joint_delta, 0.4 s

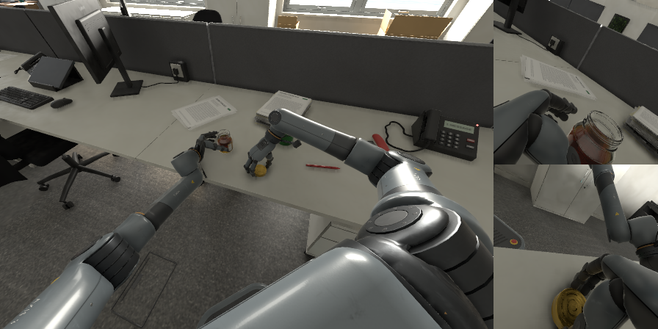R joints 26 63 -29 96 101 -77 -70, 517 -286 748, 0 -1 -100, -4 100 -1, 56, tips 17 9 124, 27 81 125, 6 83 125, -13 40 67. L joints 52 4 -60 42 -3 -1 128, 713 -186 780, 10 -91 -41, -99 -11 0, 96, tips 17 13 122, 29 -106 123, 6 -107 125, -18 -107 121. Torso joints 551. Camera 121 -35 1303, 60 -29 -75, -44 -90 0

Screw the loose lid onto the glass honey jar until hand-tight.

R500500500500500500500497t500501500i500498500m500496500r500500500 L519454516440503509479500i500500500m500500500
